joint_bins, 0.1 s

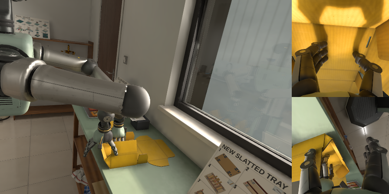R joints 86 32 -111 117 -61 -13 13, 412 -76 92, 3 17 -99, -93 38 4, 126, tips 0 -77 144, 23 74 147, 0 74 147, -23 74 147. L joints 81 7 -115 72 -62 0 59, 542 34 20, 0 -1 -100, 13 99 -1, 66, tips 0 42 145, 23 -42 147, 0 -42 147, -23 -41 147. Torso joints 829. Base. Camera 145 -816 669, 52 80 -31, 85 -50 15

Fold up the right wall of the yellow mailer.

125 124 127 123 129 126 127 255 128 128 128 128 128 128 128 128 128 128 128 128 128 128 128 128 128 128 128 129 128 128 128 128 128 128 128 128 128 128 128 128 128 128 128 128
